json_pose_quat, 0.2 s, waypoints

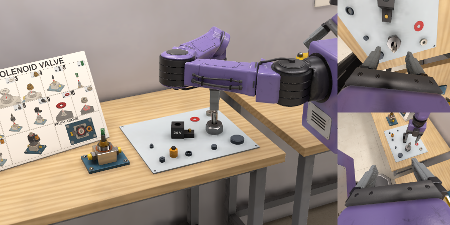R 304 28 1173, 19 72 -67, 98 -13 14, 94. L 499 261 960, 0 0 -100, 90 -43 0, 69. Base. Camera -1035 912 1782, 85 -27 -46, -31 -95 -2
{"right": {"position": [0.304, 0.028, 1.173], "rotation": [0.217, -0.669, -0.623, -0.342], "gripper": 0.094}, "left": {"position": [0.499, 0.261, 0.960], "rotation": [0.001, -0.845, -0.534, 0.003], "gripper": 0.069}, "base": [0.000, 0.000, 0.000]}

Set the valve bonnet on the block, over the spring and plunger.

{"left": {"position": [0.500, 0.261, 0.908], "rotation": [-0.001, -0.870, -0.494, -0.001]}}
